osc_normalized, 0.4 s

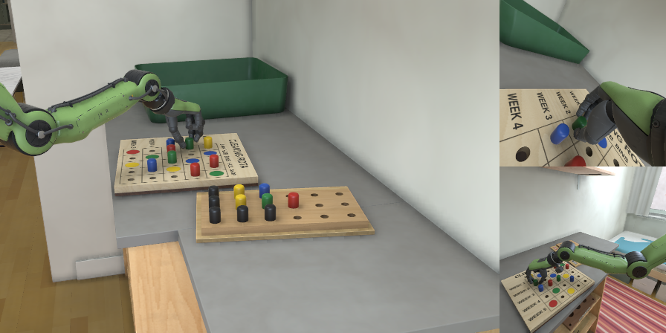R 731 -157 850, 22 0 -97, 97 0 22, 23, tips 14 27 125, 24 64 126, 6 66 125, -10 43 57. Base. Camera -211 -1211 1299, 70 63 -35, 66 -75 -1

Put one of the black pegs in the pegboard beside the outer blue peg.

[-0.145, -0.207, 0.200, 0.001, 0.000, -0.111, 0.34, 0.006, -0.011, 0.000, -0.001, 0.027, -0.006, 0.000, 0.013, 0.000, 0.000, -0.015, 0.055, 0.000, 0.000, 0.000]
